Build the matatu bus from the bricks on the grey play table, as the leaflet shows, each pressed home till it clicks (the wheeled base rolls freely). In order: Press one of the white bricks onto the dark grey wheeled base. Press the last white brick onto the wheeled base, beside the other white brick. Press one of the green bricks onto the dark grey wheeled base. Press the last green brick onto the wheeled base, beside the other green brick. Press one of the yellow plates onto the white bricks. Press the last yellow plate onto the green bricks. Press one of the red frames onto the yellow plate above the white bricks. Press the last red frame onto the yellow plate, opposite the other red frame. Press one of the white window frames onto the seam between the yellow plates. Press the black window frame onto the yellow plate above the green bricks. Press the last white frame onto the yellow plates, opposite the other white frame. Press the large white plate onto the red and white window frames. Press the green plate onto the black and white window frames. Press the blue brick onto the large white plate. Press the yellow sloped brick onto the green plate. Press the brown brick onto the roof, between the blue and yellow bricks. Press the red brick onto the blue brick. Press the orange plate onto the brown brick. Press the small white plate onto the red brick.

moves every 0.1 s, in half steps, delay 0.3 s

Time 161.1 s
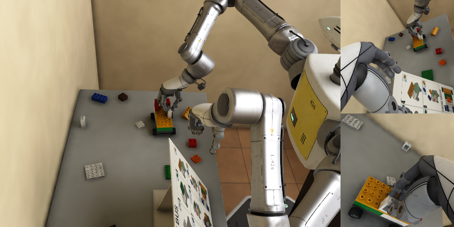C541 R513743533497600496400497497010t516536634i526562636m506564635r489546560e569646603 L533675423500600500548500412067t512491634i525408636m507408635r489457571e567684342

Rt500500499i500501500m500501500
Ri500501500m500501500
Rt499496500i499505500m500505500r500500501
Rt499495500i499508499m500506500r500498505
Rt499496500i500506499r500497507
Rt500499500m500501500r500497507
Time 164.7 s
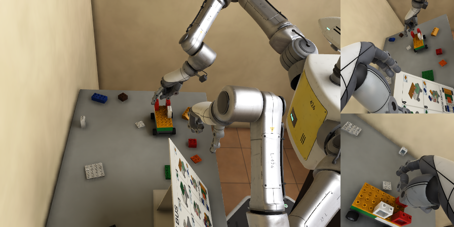C541 R513734533497600496400497496000t527586602i531619631m505543570r489541564e574641604 L533673423500600500548500412073t511494634i525404636m507404635r489457571e567682342

R554498563503466509500 L477418506505498512500
R554500563504466508500 L455438511509496519500
R549504557504468508500 L436454511513494527500
R543514549505472506500 L428462509513496531500
R532528537503478505500 L427464506510496535500
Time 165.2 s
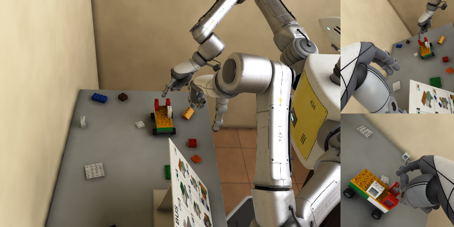C541 R523731546491600497404491473000t527586602i531619631m505543570r489541563e597643617 L530651424496600502548503413083t511498634i525400636m507400635r489457571e564665345

R518548522501488503500 L428466503507494538500
R508562509500494500500 L429464499505494539500
R502564501500498500500 L432464496505494539500
R503556499 L437462493503494539500
R503538497 L444460491499494537500
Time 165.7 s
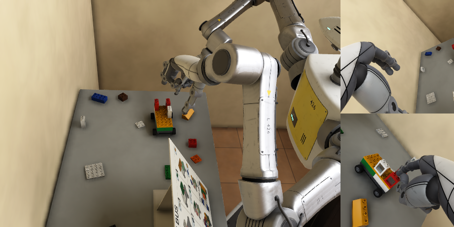C541 R533738558486599498413487452000t527586602i531619631m505543570r489541563e616648622 L510640427468594510548525416083t511498634i525400636m507400635r489457571e559666350

R503520499 L449458490496494539500
R503506499 L453458490496494539500
L456460486494494538500
L459460485493494537500
L460460486491494537500
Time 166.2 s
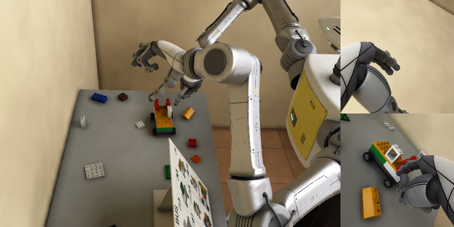C541 R533751558486599498414487451000t527586602i531619631m505543570r489541563e607650621 L491628426438578508541541418083t511498634i525400636m507400635r489457571e556667353

L466460487489494536500
L470460489487494536500
L474460488487496536500
L478460489485496535500
L481462488485494535500
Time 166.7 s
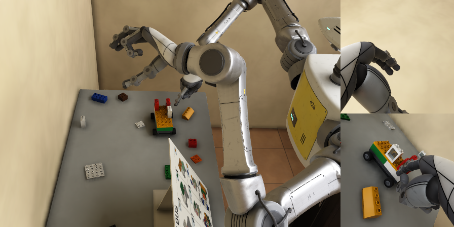C541 R533751558486599498414487451000t527586602i531619631m505543570r489541563e607650621 L480618423418557500532546417083t511498634i525400636m507400635r489457571e555668355

L484462491485494535500
L488462492484494533500
L491464495482494532500
L493464496482494532500
L496466499480494531500
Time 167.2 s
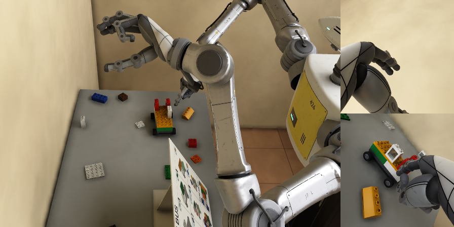C541 R533751558486599498414487451000t527586602i531619631m505543570r489541563e607650621 L472605419403524489520542412083t511498634i525400636m507400635r489457571e553669357

L497468501480494529500
L499470502480494529500
L503470503478494529500
L505474506477496528500
L506474508477496528500
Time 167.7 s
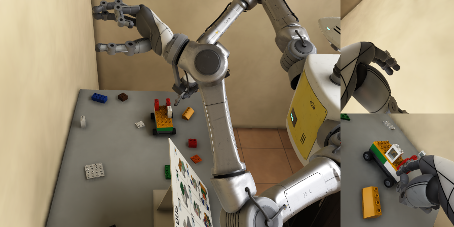C541 R533751558486599498414487451000t527586602i531619631m505543570r489541563e607650621 L469594419402493482515530406083t511498634i525400636m507400635r489457571e553670358

L506480506483496522500
L506490502492498512500
hold
hold
hold
